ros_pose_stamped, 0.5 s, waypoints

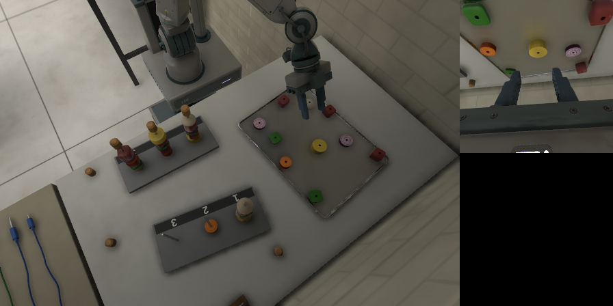R 589 178 123, 60 -1 -80, 2 100 -1, 45. Base. Camera 804 -213 712, -35 20 -92, 51 86 -1
pose: {position: {x: 0.5894, y: 0.1783, z: 0.1234}, orientation: {x: 0.007, y: 0.948, z: -0.006, w: 0.319}}
gripper: {position: 0.0454}
base: {forward: 0.0000, left: 0.0000, turn_left: 0.000}

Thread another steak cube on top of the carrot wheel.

pose: {position: {x: 0.5627, y: 0.2908, z: 0.0875}, orientation: {x: -0.008, y: 0.948, z: 0.002, w: 0.318}}
